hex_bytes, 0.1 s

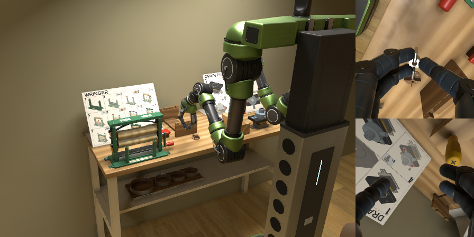R 373 557 1852, -19 93 32, -20 29 -94, 60, tips 0 -39 145, 12 38 146, -12 38 147. L 59 718 1543, -4 100 6, -83 -7 55, 5, tips 0 13 144, 12 -8 146, -12 -8 146. Base. Camera 840, 0 40 92, 100 -1 0

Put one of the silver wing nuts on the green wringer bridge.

80080080080080080084C80080080080080080080080080089F8967307A87D573EFFF800800800800800800800800800800800800
